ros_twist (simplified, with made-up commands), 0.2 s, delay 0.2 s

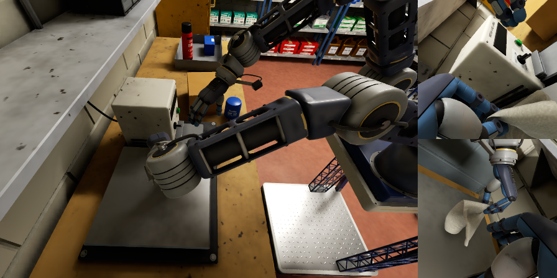R 785 14 231, 13 12 -98, 71 68 18, 81, tips 13 -11 103, 18 89 104, 3 90 105, -11 90 102. L 901 132 195, 13 -24 -96, -45 85 -27, 0, tips 14 -25 103, 18 -37 104, 4 -37 105, -11 -38 102. Camera 794 441 618, -3 -66 -75, -100 -2 5

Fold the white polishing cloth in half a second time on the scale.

right_twist: {linear: {x: 0.000, y: -0.002, z: 0.000}, angular: {x: 0.00, y: 0.00, z: 0.00}}
right_gripper: {position: 0.081}
right_thumb: {thumb_x: 0.000, thumb_y: 0.000, thumb_z: 0.000}
right_index: {index_x: 0.000, index_y: 0.000, index_z: 0.000}
right_middle: {middle_x: 0.000, middle_y: 0.000, middle_z: 0.000}
right_ring: {ring_x: 0.000, ring_y: 0.000, ring_z: 0.000}
left_twist: {linear: {x: 0.002, y: -0.004, z: 0.002}, angular: {x: 0.00, y: 0.00, z: 0.00}}
left_gripper: {position: 0.000}
left_thumb: {thumb_x: 0.000, thumb_y: 0.000, thumb_z: 0.000}
left_index: {index_x: 0.000, index_y: 0.000, index_z: 0.000}
left_middle: {middle_x: 0.000, middle_y: 0.000, middle_z: 0.000}
left_ring: {ring_x: 0.000, ring_y: 0.000, ring_z: 0.000}
